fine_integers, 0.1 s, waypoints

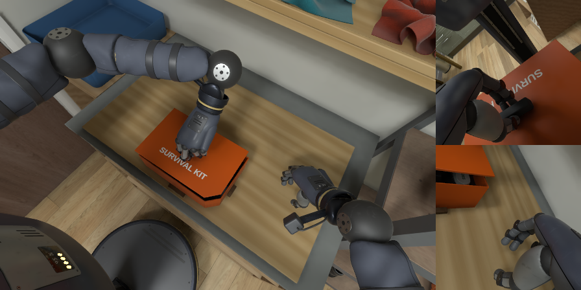R 495 -301 99, 1 0 -100, 73 68 1, 37, tips 14 21 124, 24 73 126, 6 73 125, -10 40 66, -21 39 60. L 435 -32 136, 0 0 -100, 100 2 0, 10, tips 15 -34 124, 24 -59 125, 7 -59 125, -10 -43 56, -22 -42 51. Base. Camera 254 -207 642, 40 22 -89, 56 -83 4
49458,-30124,9933,12505,28772,76,3712,1442,2082,12426,2422,7318,12557,588,7269,12485,-1019,4017,6587,-2115,3902,5957,43454,-3157,13590,-22000,-22386,-14,992,1517,-3420,12385,2389,-5907,12496,669,-5918,12481,-1014,-4334,5567,-2193,-4157,5082,0,0,0

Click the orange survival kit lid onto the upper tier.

49458,-30055,9925,12506,28775,62,3795,1452,2033,12432,2422,7268,12562,591,7276,12481,-1027,4017,6540,-2162,3879,5976,43360,-3482,13534,-22237,-22243,-51,0,1706,-5197,11710,2177,-5077,12209,566,-5082,12104,-1026,-4363,5546,-2101,-4021,5203,-1,0,-3
